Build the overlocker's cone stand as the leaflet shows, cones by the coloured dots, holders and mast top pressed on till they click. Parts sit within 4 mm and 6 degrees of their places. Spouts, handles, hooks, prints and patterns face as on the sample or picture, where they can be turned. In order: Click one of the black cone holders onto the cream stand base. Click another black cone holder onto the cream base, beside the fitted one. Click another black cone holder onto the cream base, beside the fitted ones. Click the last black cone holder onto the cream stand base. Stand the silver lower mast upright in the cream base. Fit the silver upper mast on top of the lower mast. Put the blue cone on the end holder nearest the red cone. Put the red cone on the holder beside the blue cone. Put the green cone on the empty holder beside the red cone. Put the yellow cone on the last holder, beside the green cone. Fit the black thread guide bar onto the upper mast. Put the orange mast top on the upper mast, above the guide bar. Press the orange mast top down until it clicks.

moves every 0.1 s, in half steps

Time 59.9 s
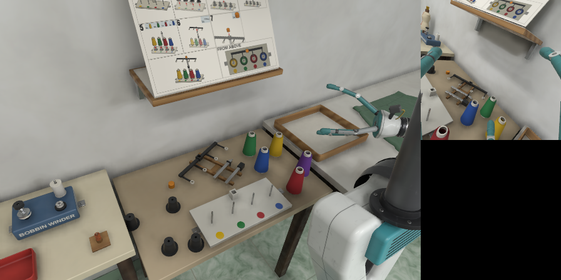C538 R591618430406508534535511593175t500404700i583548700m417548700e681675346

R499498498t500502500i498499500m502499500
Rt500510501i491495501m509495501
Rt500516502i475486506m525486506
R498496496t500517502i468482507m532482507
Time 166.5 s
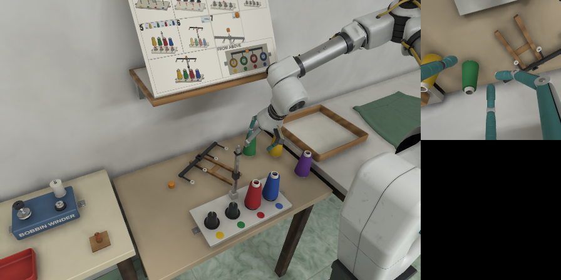C538 R539656443478589540407469518054t500431700i513508699m487507700e626545437

R500514569547462464500e427480496
R500516573545460464500
R500518572539462470500
R500522563531468473500
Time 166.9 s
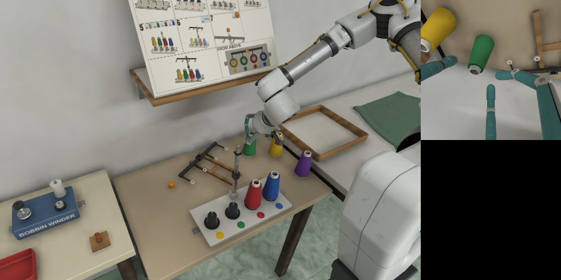C538 R539658457484579559401488489054t500431700i513508699m487507700e614542436

R499520543521480483500
R499518521511490490500
hold
hold
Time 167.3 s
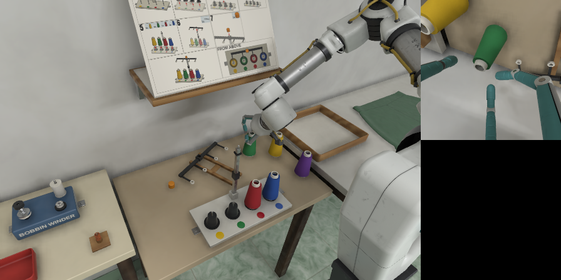C538 R539662465484573566403500476054t500431700i513508699m487507700e609544436

R499498498502500499500
hold
hold
R498512501t500503500i498498500m503498500
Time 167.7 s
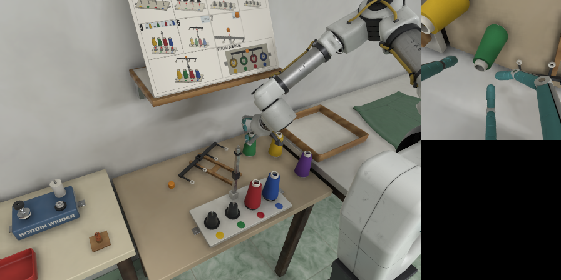C538 R539662465484573567403501476054t500431700i513508699m487507700e609544436

R497526508t500505500i496497500m504497500
R495540513t500505500m505497500
R495542516t500505500i496498500
R495542513t500505500
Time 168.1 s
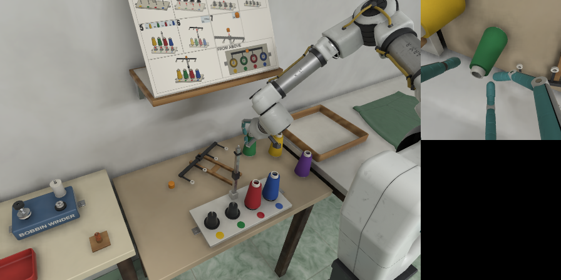C538 R538668467484573567403501476042t500437700i509505699m492504700e607548437

R496538511499500503500t500505500
R498530510t500505500
R499520507t500505500
R499510503500500500500t500505500
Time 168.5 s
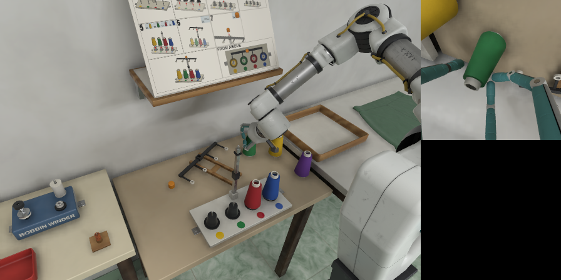C538 R538674469483573566403499476036t500444700i507504699m493504700e606553438

Rt500505500
Rt500505500
Rt500505500
Rt500505500
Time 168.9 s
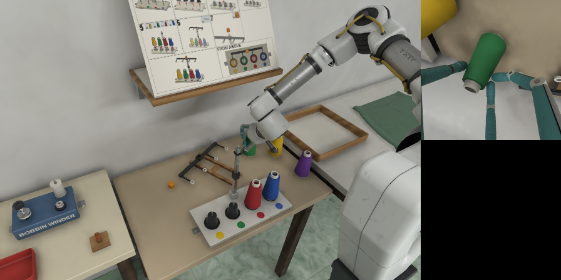C538 R538675470483573566403500476032t500450700i507504699m493504700e606553438

Rt500505500
Rt500501500m501500500
R499496498t500508499i491494496m510494496
R499490498t500516498i481488491m519489491
